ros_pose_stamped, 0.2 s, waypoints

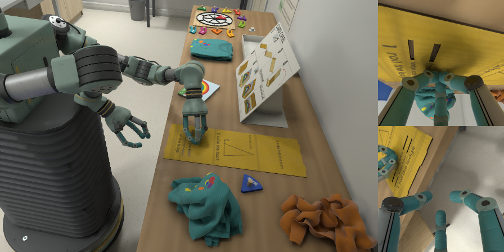R 421 15 7, 70 3 -71, -71 -3 -70, 32, tips 0 -24 147, 21 12 147, -21 12 147. L 616 39 16, 21 -59 -78, 71 64 -29, 0, tips 0 4 144, 4 -5 146, -6 -4 147. Base. Camera 654 -645 693, -8 74 -67, 98 16 7
right_pose: {position: {x: 0.4215, y: 0.0150, z: 0.0069}, orientation: {x: -0.669, y: 0.639, z: -0.262, w: 0.275}}
right_gripper: {position: 0.0319}
right_thumb: {thumb_x: 0.0000, thumb_y: -0.0240, thumb_z: 0.1465}
right_index: {index_x: 0.0208, index_y: 0.0121, index_z: 0.1469}
right_middle: {middle_x: -0.0208, middle_y: 0.0116, middle_z: 0.1469}
left_pose: {position: {x: 0.6157, y: 0.0389, z: 0.0164}, orientation: {x: 0.343, y: 0.878, z: -0.251, w: 0.218}}
left_gripper: {position: 0.0000}
left_thumb: {thumb_x: 0.0000, thumb_y: 0.0038, thumb_z: 0.1443}
left_index: {index_x: 0.0038, index_y: -0.0051, index_z: 0.1461}
left_middle: {middle_x: -0.0062, middle_y: -0.0039, middle_z: 0.1468}
base: {forward: 0.0000, left: 0.0000, turn_left: 0.000}

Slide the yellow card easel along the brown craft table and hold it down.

right_pose: {position: {x: 0.4217, y: 0.0147, z: 0.0062}, orientation: {x: -0.668, y: 0.639, z: -0.264, w: 0.275}}
right_gripper: {position: 0.0321}
right_thumb: {thumb_x: 0.0000, thumb_y: -0.0243, thumb_z: 0.1469}
right_index: {index_x: 0.0205, index_y: 0.0124, index_z: 0.1468}
right_middle: {middle_x: -0.0212, middle_y: 0.0117, middle_z: 0.1470}
left_pose: {position: {x: 0.6021, y: 0.0373, z: -0.0039}, orientation: {x: 0.344, y: 0.882, z: -0.252, w: 0.202}}
left_gripper: {position: 0.0333}
left_thumb: {thumb_x: 0.0000, thumb_y: -0.0163, thumb_z: 0.1302}
left_index: {index_x: -0.0246, index_y: 0.0143, index_z: 0.1208}
left_middle: {middle_x: 0.0235, middle_y: 0.0145, middle_z: 0.1207}
base: {forward: -0.0002, left: -0.0007, turn_left: 0.000}
